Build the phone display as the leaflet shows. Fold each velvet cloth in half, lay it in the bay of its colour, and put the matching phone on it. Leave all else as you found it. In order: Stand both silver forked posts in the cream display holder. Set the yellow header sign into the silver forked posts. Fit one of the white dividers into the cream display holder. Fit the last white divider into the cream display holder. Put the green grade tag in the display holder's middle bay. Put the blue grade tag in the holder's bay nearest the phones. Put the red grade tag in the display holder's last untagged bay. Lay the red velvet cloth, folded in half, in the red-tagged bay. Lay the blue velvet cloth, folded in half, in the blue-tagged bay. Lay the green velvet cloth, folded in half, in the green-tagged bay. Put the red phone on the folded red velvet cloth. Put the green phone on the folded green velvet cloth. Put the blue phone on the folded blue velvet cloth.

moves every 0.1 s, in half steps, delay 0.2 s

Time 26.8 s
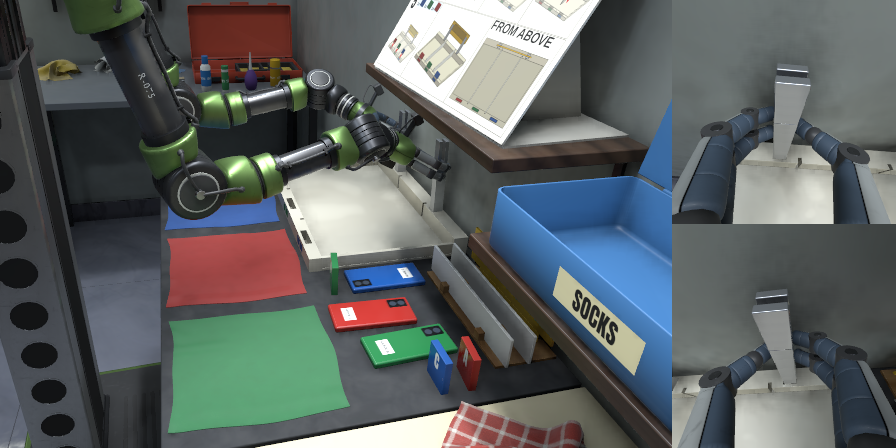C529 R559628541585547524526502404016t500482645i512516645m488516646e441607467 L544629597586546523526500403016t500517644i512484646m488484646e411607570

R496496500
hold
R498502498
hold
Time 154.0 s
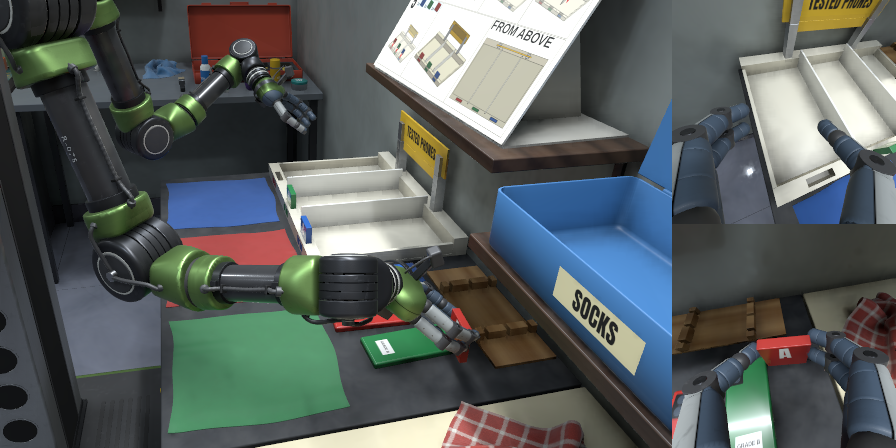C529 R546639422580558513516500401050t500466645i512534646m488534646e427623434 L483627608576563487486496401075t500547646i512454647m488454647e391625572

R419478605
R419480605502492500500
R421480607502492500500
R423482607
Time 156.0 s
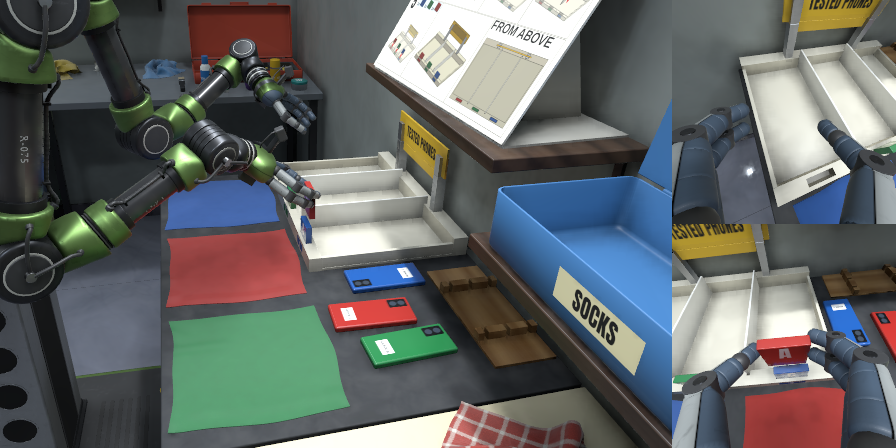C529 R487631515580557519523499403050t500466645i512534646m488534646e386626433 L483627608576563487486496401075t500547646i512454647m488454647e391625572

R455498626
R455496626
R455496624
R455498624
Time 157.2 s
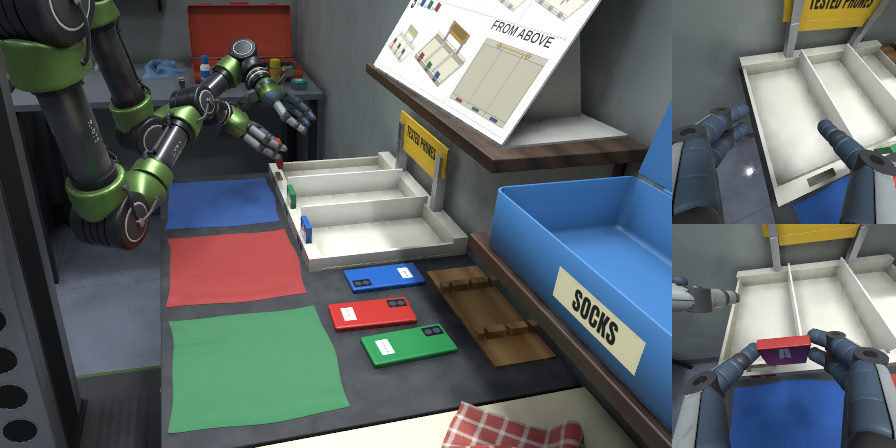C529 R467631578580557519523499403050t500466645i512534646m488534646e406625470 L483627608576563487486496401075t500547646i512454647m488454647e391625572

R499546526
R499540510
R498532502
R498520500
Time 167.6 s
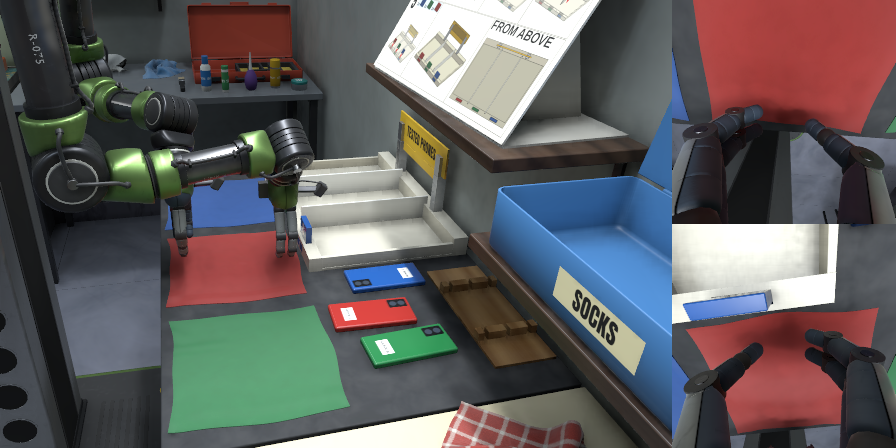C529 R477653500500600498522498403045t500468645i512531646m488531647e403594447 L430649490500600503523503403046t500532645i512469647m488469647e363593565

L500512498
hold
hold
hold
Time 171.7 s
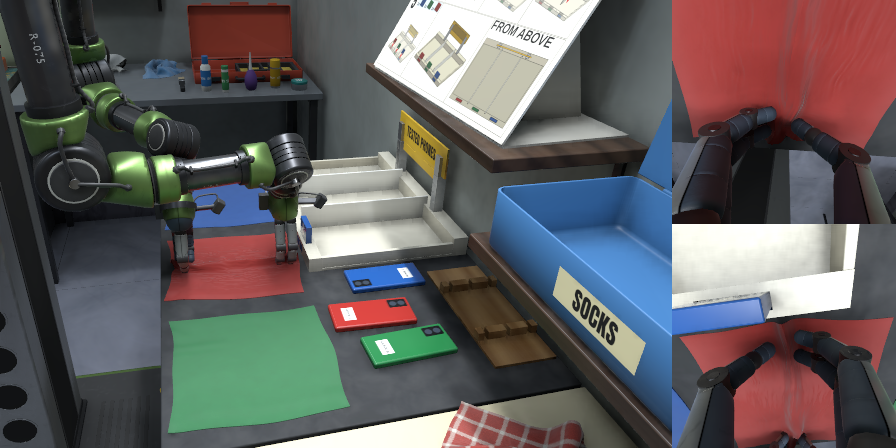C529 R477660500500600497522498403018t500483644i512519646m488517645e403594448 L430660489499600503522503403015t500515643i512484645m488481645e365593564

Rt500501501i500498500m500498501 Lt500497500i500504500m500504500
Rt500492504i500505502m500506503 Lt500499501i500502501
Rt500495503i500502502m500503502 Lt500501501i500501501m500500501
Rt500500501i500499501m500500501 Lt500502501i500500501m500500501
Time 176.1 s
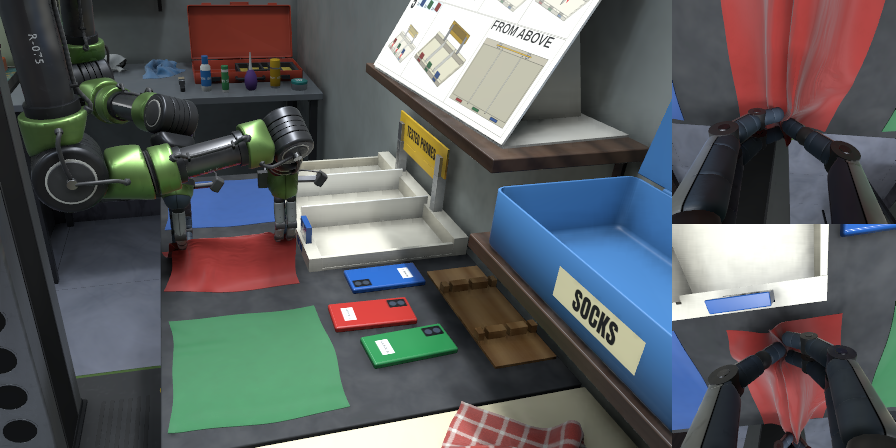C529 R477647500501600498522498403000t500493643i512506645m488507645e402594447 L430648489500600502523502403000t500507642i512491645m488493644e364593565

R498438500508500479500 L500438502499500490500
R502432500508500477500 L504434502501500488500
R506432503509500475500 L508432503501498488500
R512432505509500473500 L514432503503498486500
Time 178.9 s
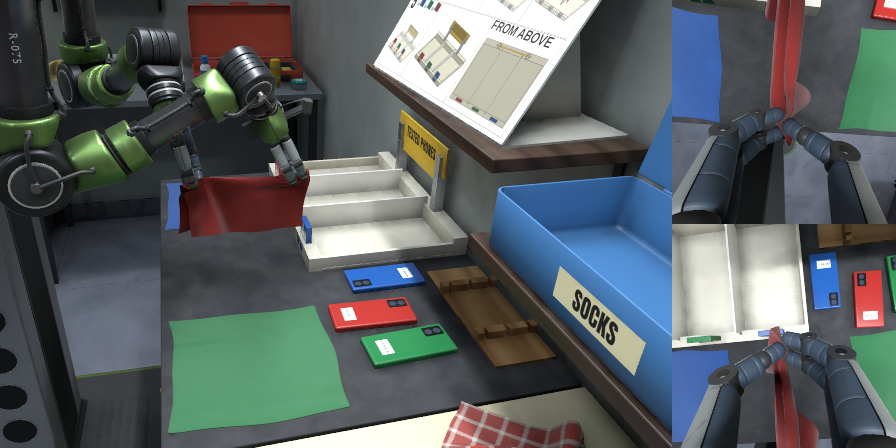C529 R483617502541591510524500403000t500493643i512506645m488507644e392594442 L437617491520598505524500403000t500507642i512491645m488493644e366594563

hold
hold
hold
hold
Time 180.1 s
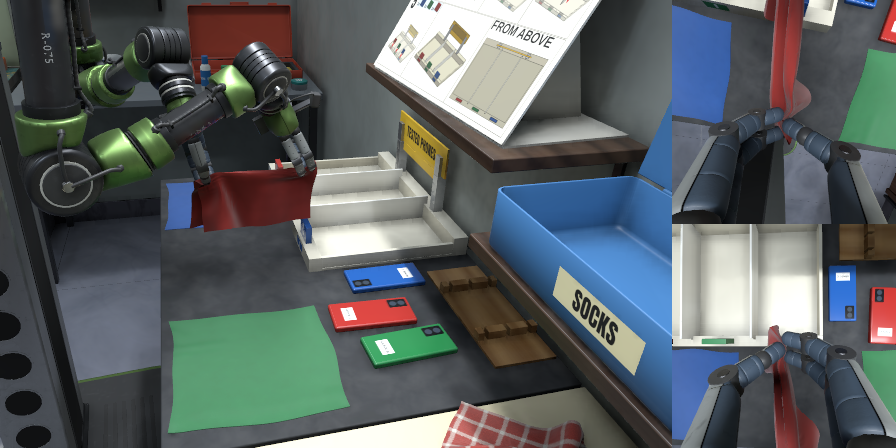C529 R488617513540591515535500406000t500493643i512506645m488507644e404594443 L443617497520598507535500406000t500507642i512491645m488493644e365594561

B523486567
B521488560
B517490550
B512493537
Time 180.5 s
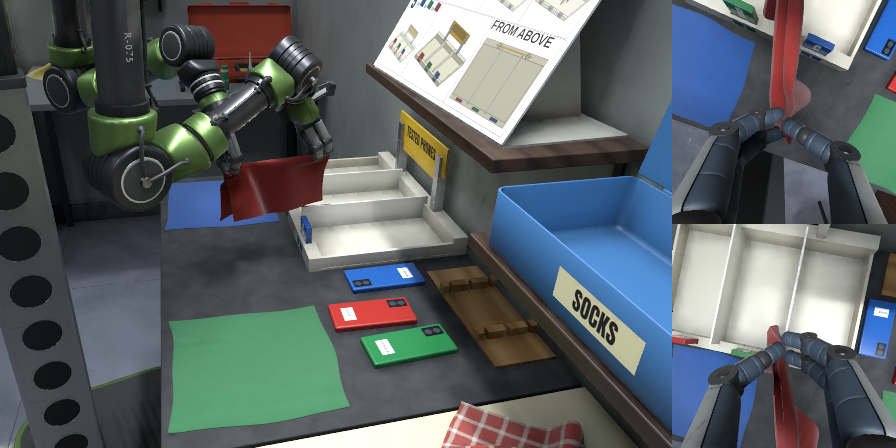C529 R494617534535591523554500416000t500493642i512506645m488506644e426594448 L454617509517598511554500416000t500507642i512491645m488493644e363594555

B507496521
hold
hold
hold
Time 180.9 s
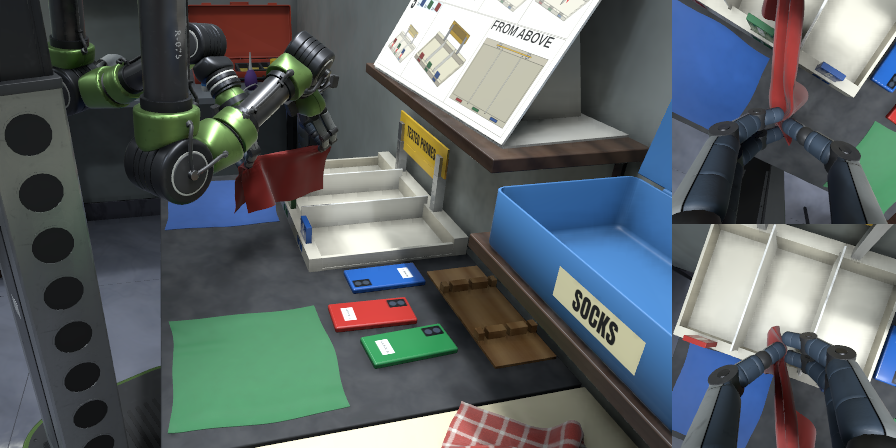C529 R495617547532591526563500423000t500493642i512506645m488506644e438594453 L458617517516598513563500423000t500507642i512491645m488493644e363594552

hold
hold
R500500500 L500500500
hold
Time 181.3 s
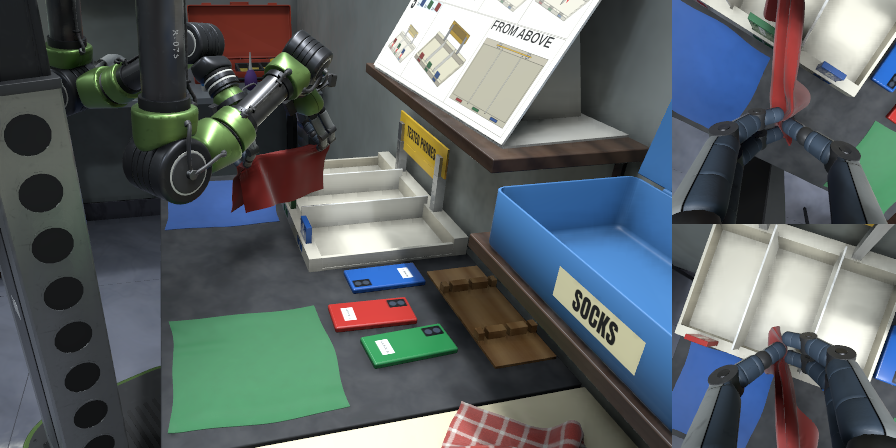C529 R494617547533591527563500423000t500493642i512506645m488506644e438594453 L457617517516598513563500423000t500507642i512491645m488493644e362594552

hold
hold
hold
hold
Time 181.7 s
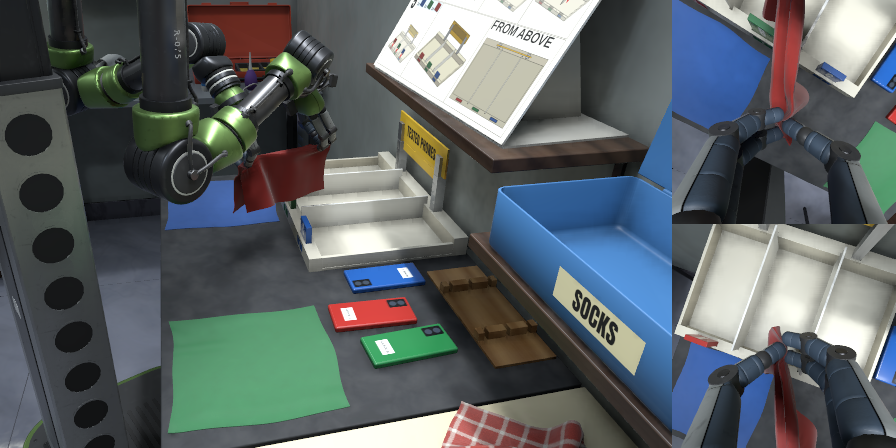C529 R494617547533591527563500423000t500493642i512506645m488506644e437594453 L458617517516598513563500423000t500507642i512491645m488493644e363594552

hold
hold
hold
hold
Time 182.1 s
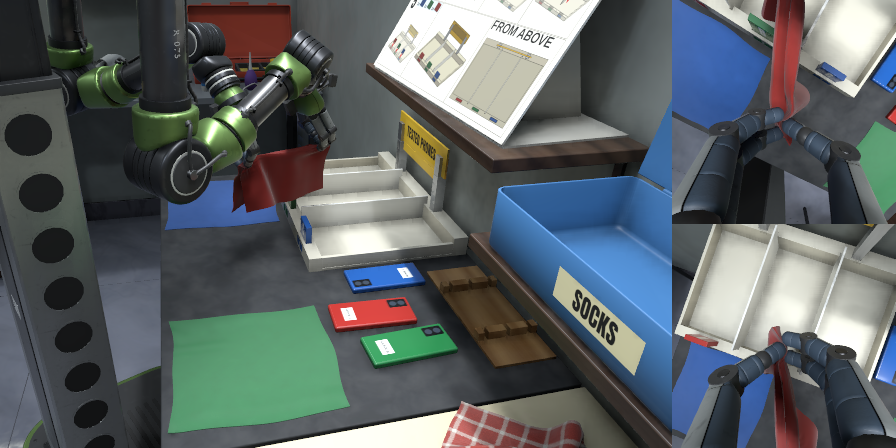C529 R494617547533591527563500423000t500493642i512506645m488506644e437594453 L457617517516598513563500423000t500507642i512491645m488493644e363594552

hold
hold
hold
hold
hold
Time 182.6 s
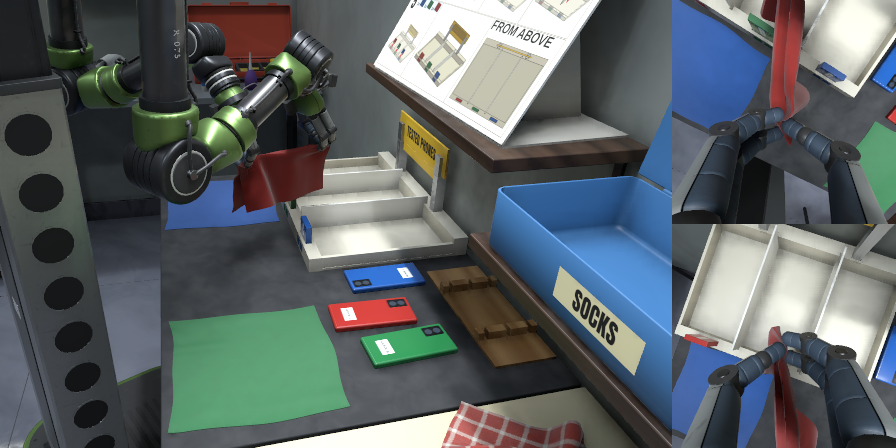C529 R494617546533591527563500423000t500493642i512506645m488506644e437594453 L457617517516598513563500423000t500507642i512491645m488493644e363594552

R502500504 L500500504
R503500510500502500500 L499500512500502500500
R506500519500504500500 L500500522500504500500
R510498525500508500500 L501498532500508500500
R513498533500510500500 L502498542500510500500
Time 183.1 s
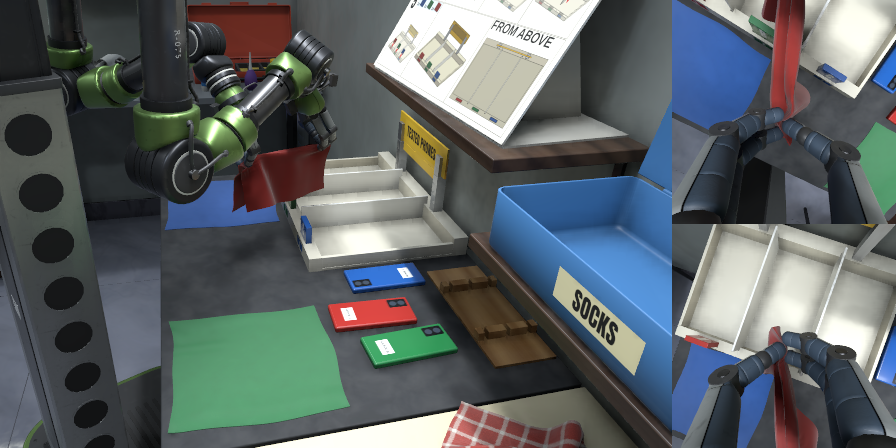C529 R495617547533591526563500422000t500493642i512506645m488506644e438594454 L458617518516598513563500422000t500507642i512491645m488493644e362594552

R514498540500510500500 L503498553500510500500
R517498548500512500500 L504498563500512500500
R521496554500514500500 L505498571500514500500
R523496557500514500500 L507498575500516500500
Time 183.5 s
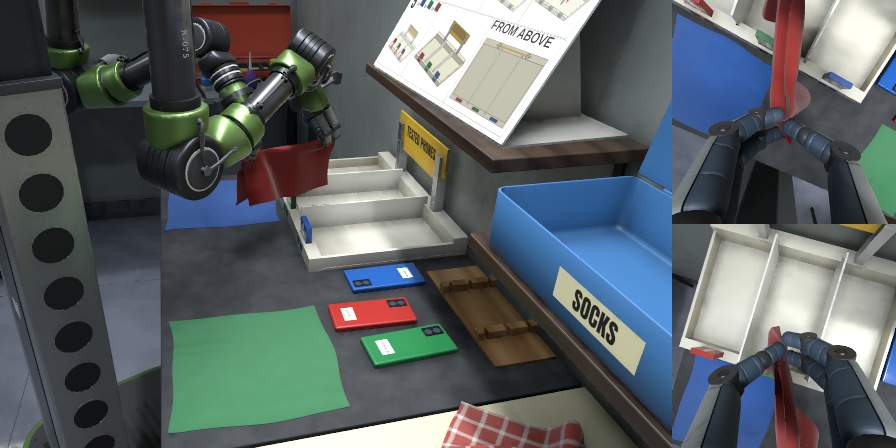C529 R497617553534591524559500419000t500493642i512506645m488506644e441594458 L458617525517598512559500419000t500507642i512491645m488493644e361593551

R525496557502516498500 L508498577500516500500
R531496553502516498500 L515498574500516500500
R537496548502516498500 L521498572500516500500
R548498543500516500500 L531498567502518500500
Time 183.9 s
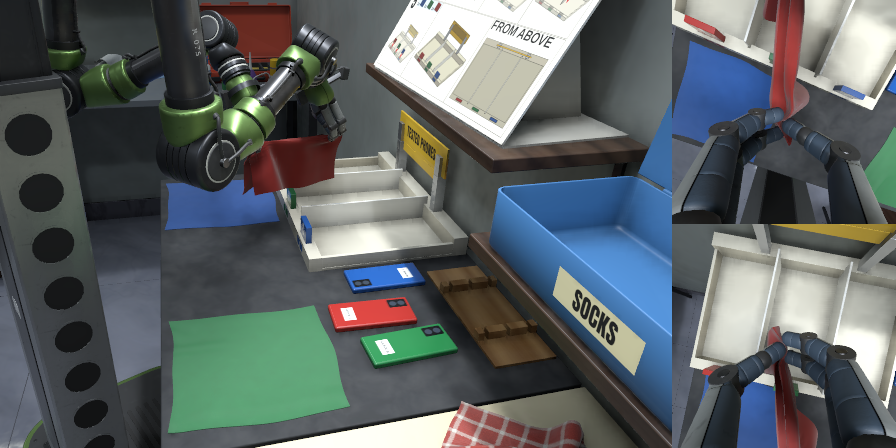C529 R501616562536591521552500414000t500493642i512506645m488506644e446594466 L460616538518598510552500414000t500507642i512491645m488493644e361593548

R557498538500518500500 L540498564502518500500
R563498534500518500500 L546498561500518500500
R565498531500518498500 L551500557500518500500
R569498529500518498500 L553500554500518500500
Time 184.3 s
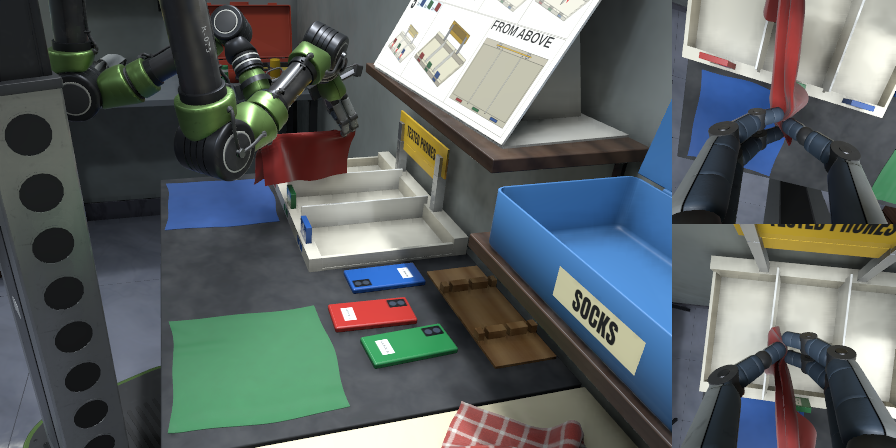C529 R509616569537591518543500410000t500493642i512506645m488506644e451593474 L466616549519598509543500410000t500507642i512491645m488493644e368594547

R570498525500516498500 L555500550500516500500
R568498521502514498500 L556500544500514500500
R565500516502512498500 L555500538500512500500
R559500512502512498500 L549498529502512500500
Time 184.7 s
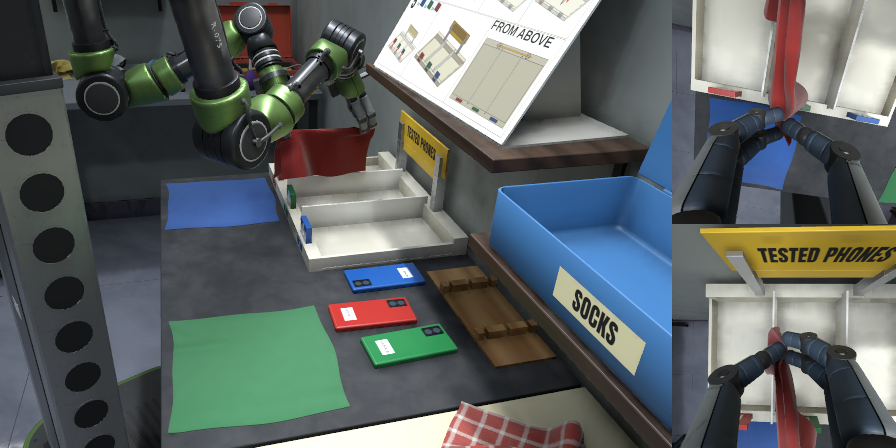C529 R521616574539591514534499406000t500493642i512506645m488506644e457591481 L475616558520598507534500406000t500507642i512491645m488493644e380594549

R551498509500510498500 L544498524502510500500
R543498508500508500500 L536498520500508500500
R537498508500506500500 L528500517500506500500
R528498505 L523500512
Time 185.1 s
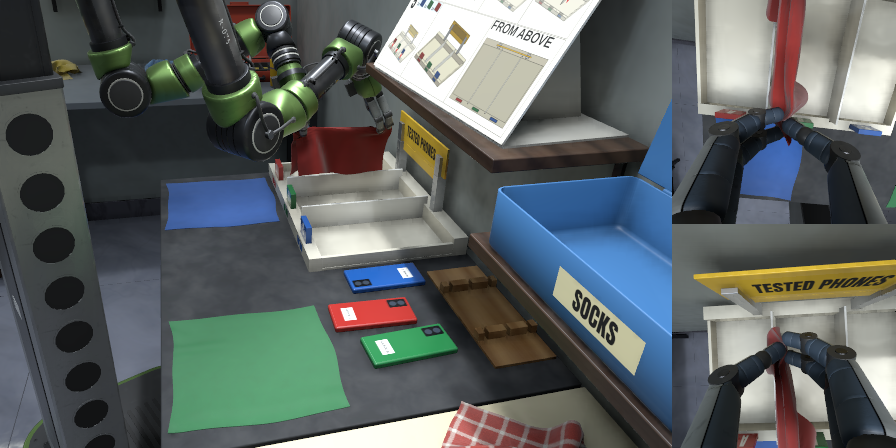C529 R530616576540591511528500404000t500493642i512506645m488506644e462589486 L484616563520598506528500404000t500507642i512491645m488493644e390593552

R522498504500504498500 L515500508500504500500
hold
L502500500
L498500500
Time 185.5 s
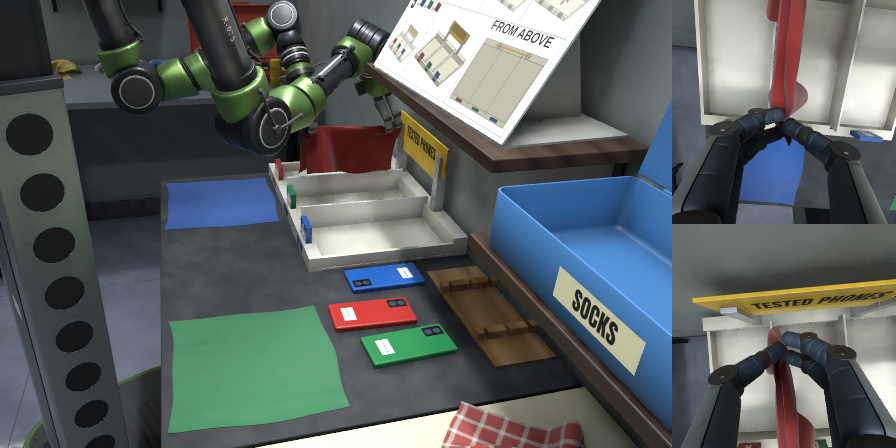C529 R535616578540591510526500403000t500493642i512506645m488506644e465588489 L488616565520598505526500403000t500507642i512491645m488493644e395592554

hold
hold
R500500498
R500504498 L496506498
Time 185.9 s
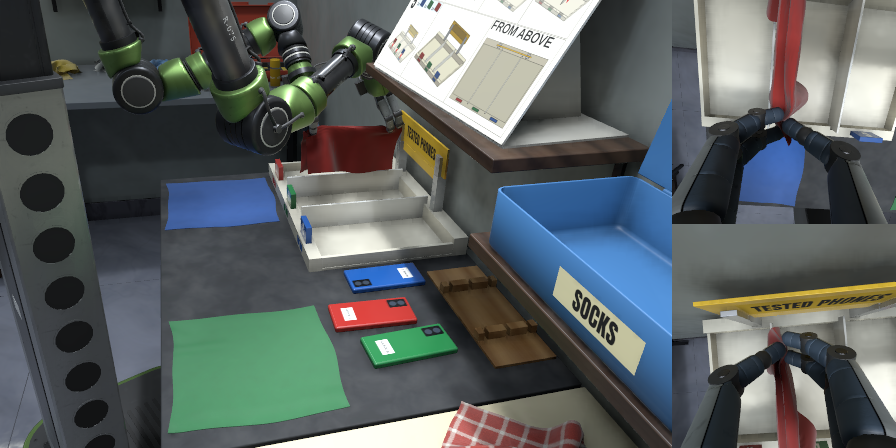C529 R536616578541591510525500403000t500493642i512506645m488506644e465588489 L489616566521598505525500403000t500507642i512491645m488493644e396592554

R500518498e502518500 L496518498e502518500
R500536498e502536500 L496536498e502536500
R498550498e502550500 L496550498e502550500
R500554498e502554500 L496554498e502554500
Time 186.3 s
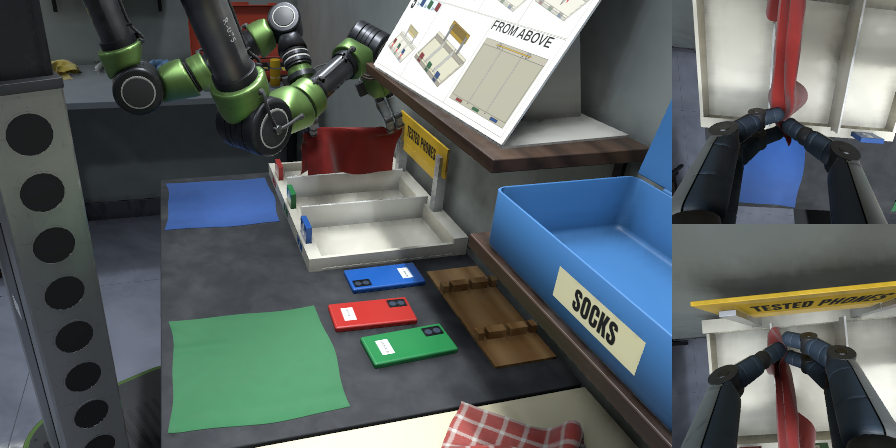C529 R536618578541591510525500403000t500493642i512506645m488506644e466588489 L489618566521598505525500403000t500507642i512491645m488493644e396592554

R500548498e502550500 L496548498e502550500
R500532498e502534500 L494532497e502536500
hold
hold
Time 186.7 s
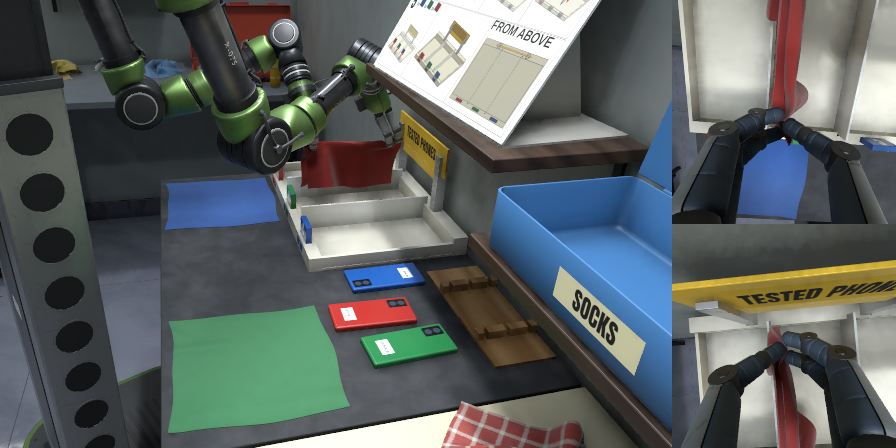C529 R536627578541591510525500403000t500493642i512506645m488506644e465597489 L489626566520598505525500403000t500507642i512491645m488493644e396601554

R498500498
hold
L496502500
hold
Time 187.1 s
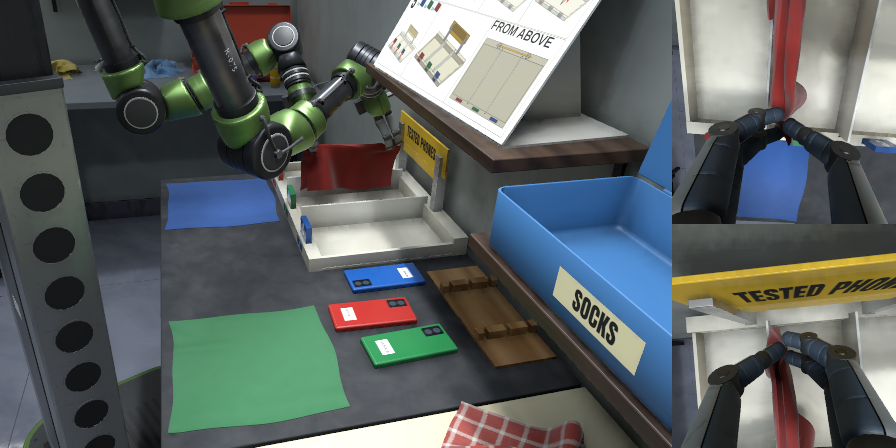C529 R536627578541591510525500403000t500493642i512506645m488506644e466599489 L489627566521598505525500403000t500507642i512491645m488493644e396603554

hold
hold
L496500498
hold
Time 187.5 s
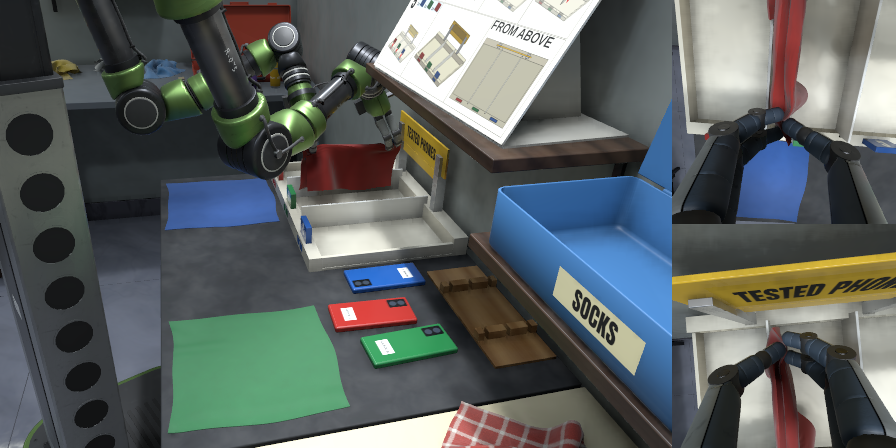C529 R536627578541591510525500403000t500493642i512506645m488506644e466599489 L489627566521598505525500403000t500507642i512491645m488493644e396603554

hold
hold
R498500504 L494500503
R497502510 L493502509
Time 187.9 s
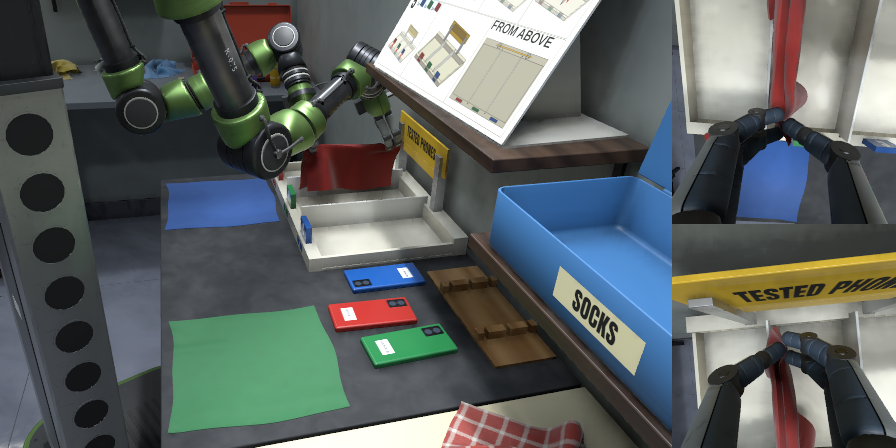C529 R536627578541591510525500403000t500493642i512506645m488506644e466599489 L489627566521598505525500403000t500507642i512491645m488493644e396603554

R494502518 L490504519
R491504525 L489506525
R491506533 L487508533
R490510541 L486510539
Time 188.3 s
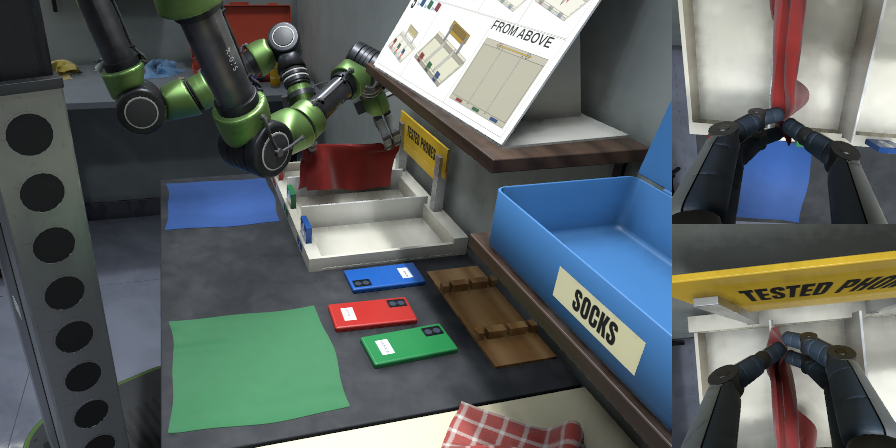C529 R535628579541591510525500403000t500493642i512506645m488506644e466598490 L488628568521598505525500403000t500507642i512491645m488493644e396603555

R488516543 L484516543
R488520543 L486522543
R488524541 L484526541
R488526539 L484528541
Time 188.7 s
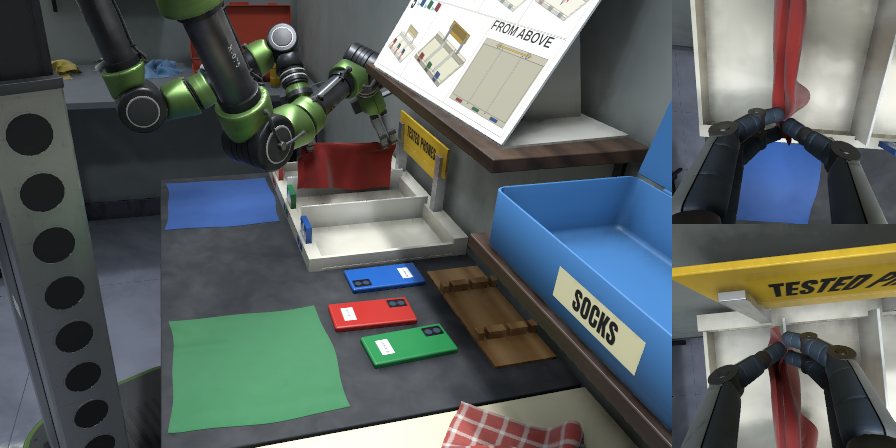C529 R534630586541591510525499403000t500493642i512506645m488506644e467597494 L487630574521598505525500403000t500507642i512491645m488493644e395603556

R488528539 L484528539
R488528539 L486530539
R490530539 L486530539
R490530539 L486532539
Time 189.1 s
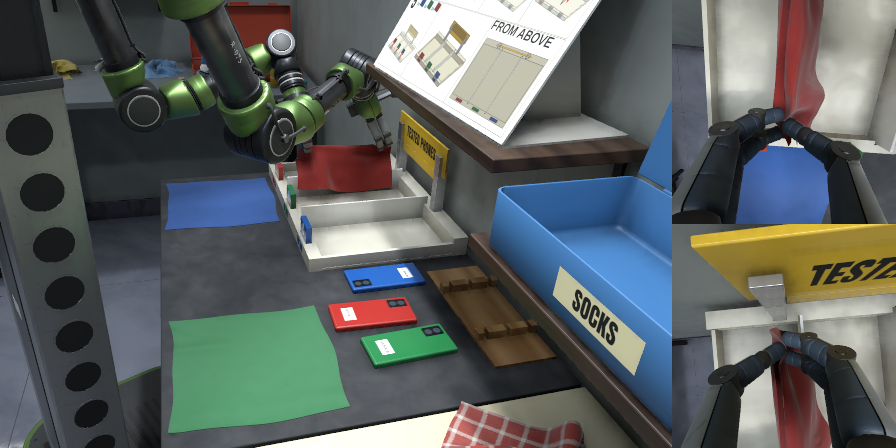C529 R532634593541591510525499403000t500493642i512506645m488506644e467595498 L485634581521598505525500403000t500507642i512491645m488493644e395603558

R490530537 L486532537
R488532535 L486534537
R490532535 L486532535
R490534535 L486534535
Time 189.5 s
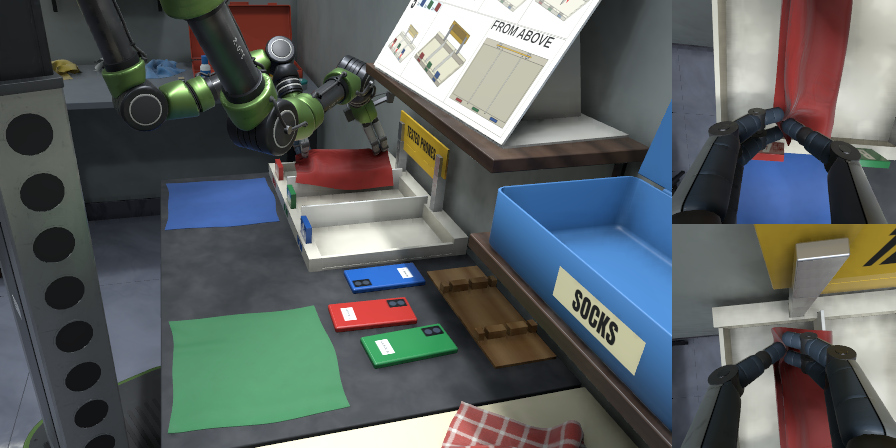C529 R530640600541591510525499403000t500493642i512506645m488506644e468593502 L483640588520598505525500403000t500507642i512491645m488493644e394603559

R490534535 L486534535
R491534533 L486536535
R491536533 L487538533
R491536531 L487538531
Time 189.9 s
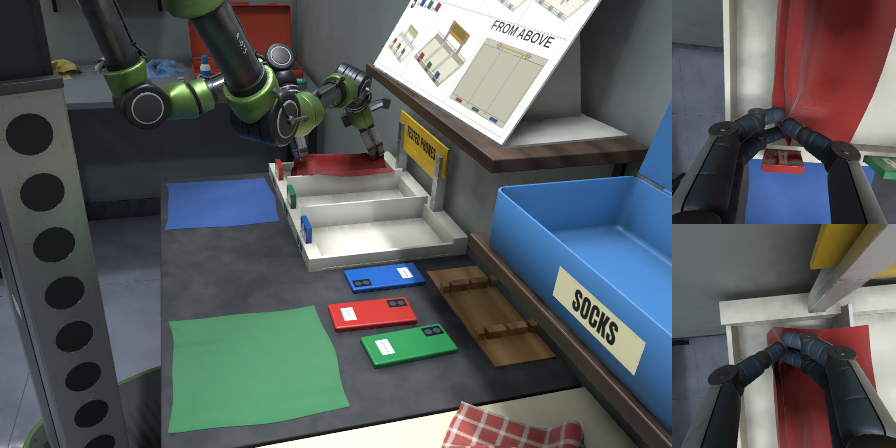C529 R529645606541591510525499403000t500493642i512506645m488506644e469590507 L482645594520598505525500403000t500507642i512491645m488493644e394603560

R491534529 L487536529
R493530525 L489532525
R494524521 L490526521
R494520518 L490522517
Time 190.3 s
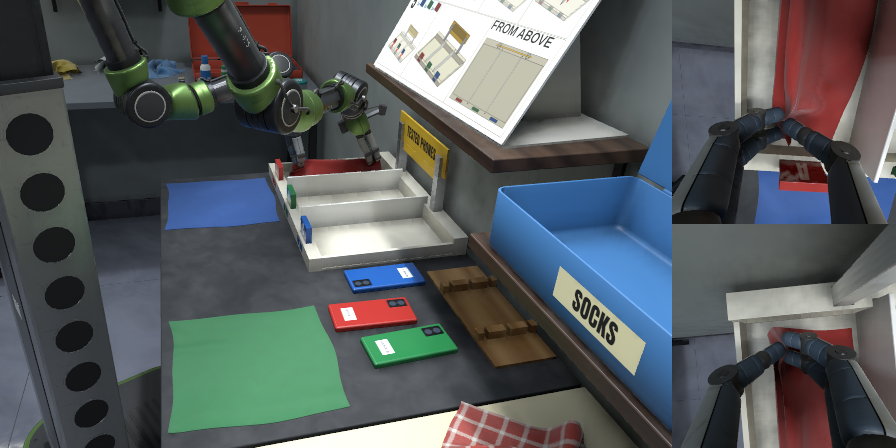C529 R527651611541591510525499403000t500493642i512506645m488506644e470586512 L480651600521598505525500403000t500507642i512491645m488493644e395602562

R495516514 L493518513
R497512508 L493514509
hold
R500502502
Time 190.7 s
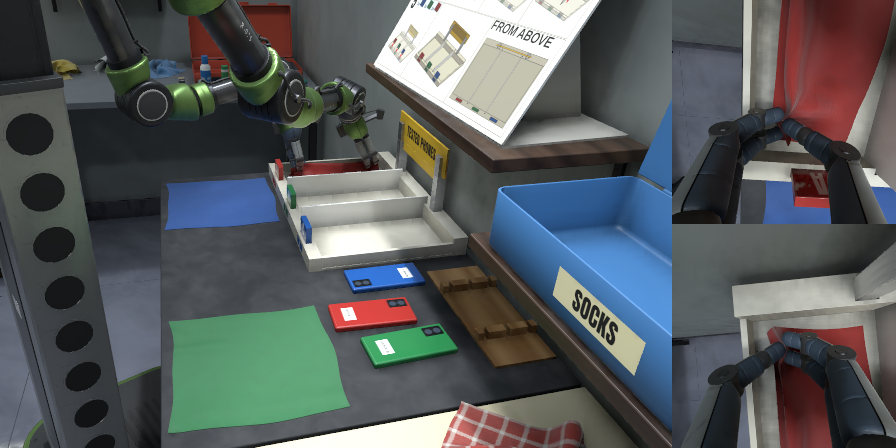C529 R526655615541591510525499403000t500493642i512506645m488506644e471583516 L480655603521598505525500403000t500507642i512491645m488493644e395602563

hold
hold
hold
Lt500486493
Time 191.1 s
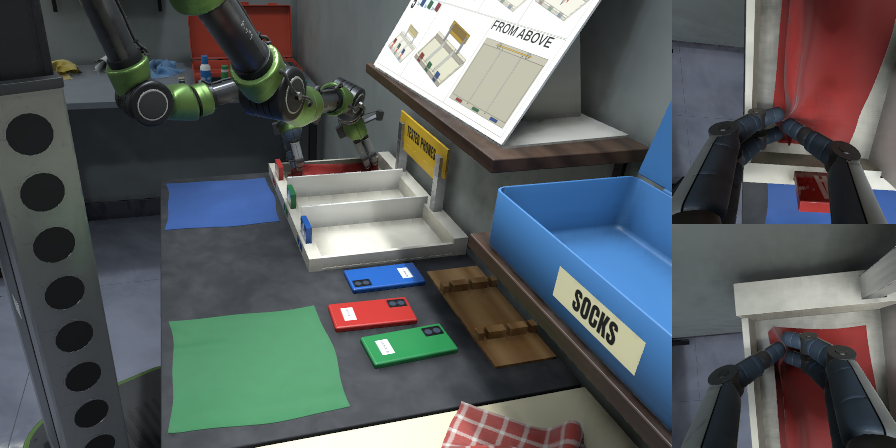C529 R526656615541591510525499403000t500493642i512506645m488506644e471582517 L479655603521598505525500403000t500507642i512491645m488493644e395602564

Rt500509496i500494497m500494497 Lt500492496i500508496m500505497
Rt500497500i500504500m500505500 Lt500504501i500498500m500495501
Rt500488503i500512502m500512502 Lt500512503i500491501m500489502
Rt500486503i500512502m500512503 Lt500514503i500490501m500488502
Rm500509502 Li500492502
Rt500496501i500504501m500504501 Lt500504501i500496501m500493501
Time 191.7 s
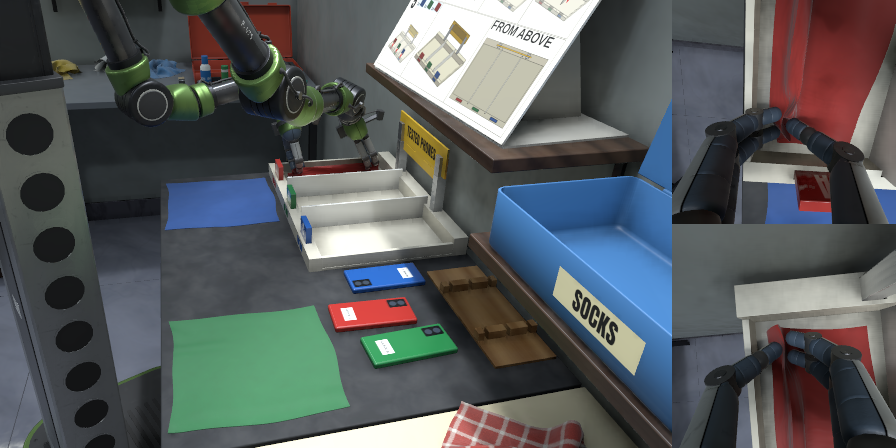C529 R527656615541591510525500403010t500486644i512513646m488513645e471582517 L479656603520598505525500403010t500514644i512487645m488487645e395602564

Ri500501500m500501500 Lm500494501
hold
Lm500494501
Lm500494502
hold
Lm500494502
Lm500494502
Lm500493502
R498494498 L500498502
R498490500 L500492504
R498482502 L498482504
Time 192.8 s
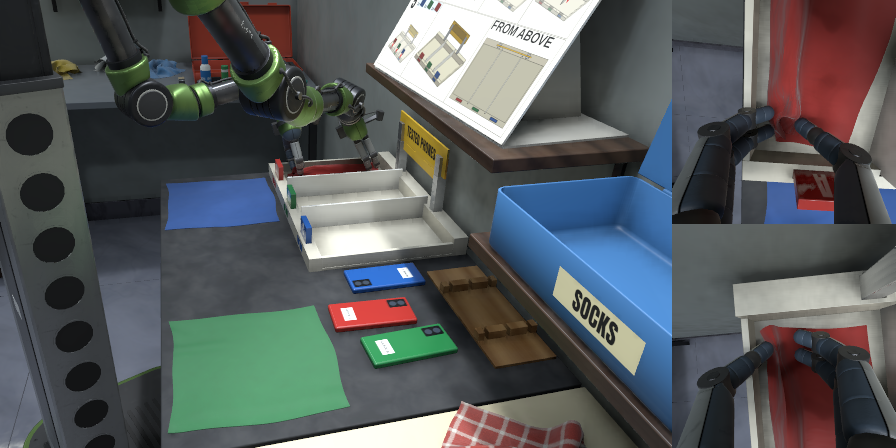C529 R526656615541591510525500403022t500480646i512519647m488519647e471582517 L479655603520598505525500403022t500521645i512481647m488482647e395602564

R498472504 L497472506m500493501
R498460502 L498464504
R498450502 L498454502m500499500
R500444500 L498444500m500504499
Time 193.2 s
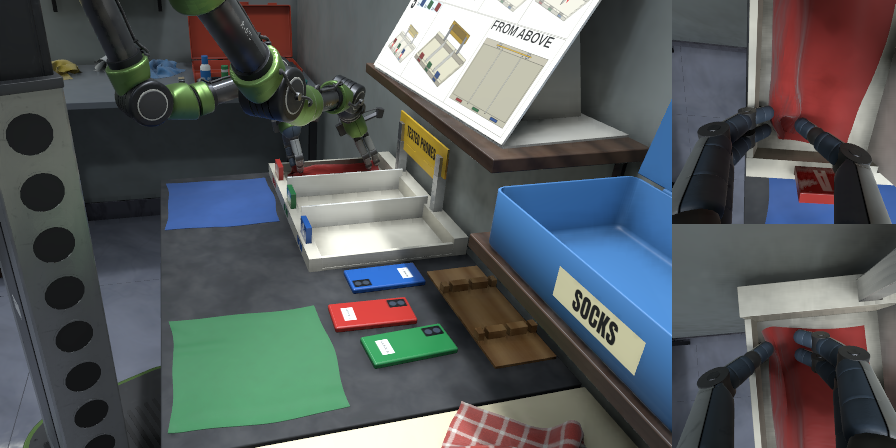C529 R526654616541591510525500403022t500480646i512519647m488519647e471582517 L479653604520598505525500403024t500521645i512481647m488478648e395602564

R500438500 L500438500m500505499
R500438498 L500438498
R500442498 L500444498
R498456496 L500456498
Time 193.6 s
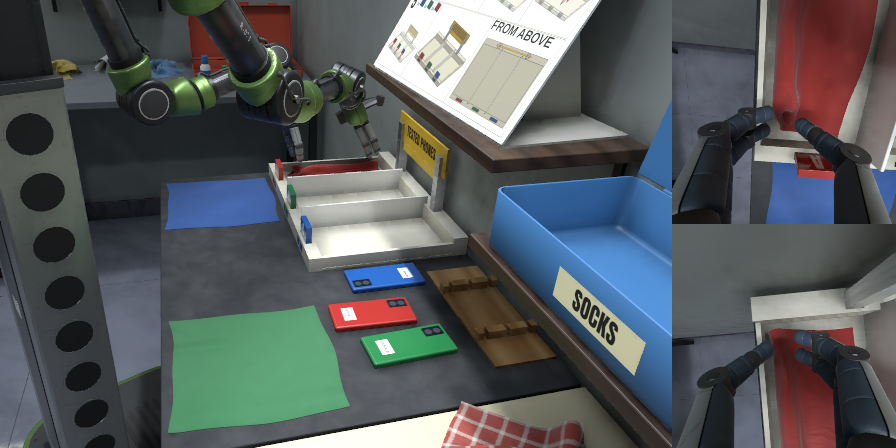C529 R526645616541591510525500403022t500480646i512519647m488519647e470584516 L479645604521598505525500403024t500521645i512481647m488479647e396602565

hold
R498488498
hold
hold
